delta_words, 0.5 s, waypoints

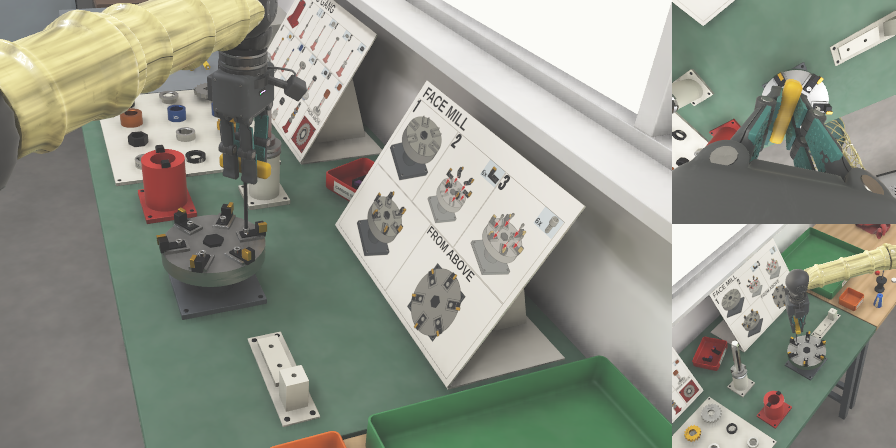R -105 490 914, 0 100 0, -41 0 -91, 17. Camera 700, 3 54 84, 100 -5 0

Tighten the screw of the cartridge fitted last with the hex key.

R left 1 down 1 cw 60 close 16
